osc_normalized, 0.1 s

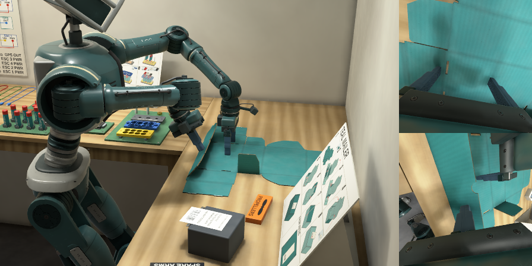R 396 110 51, 49 -10 -87, 85 -18 50, 0. L 508 203 15, 2 0 -100, -23 -97 0, 110. Base. Camera 352 -1515 779, 2 92 -38, 100 -3 0

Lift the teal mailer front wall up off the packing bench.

[-0.100, 0.013, 0.016, 0.007, 0.002, 0.002, 1.00, 0.000, 0.000, 0.000, 0.000, 0.000, 0.000, -1.00, 0.000, 0.000, 0.000]
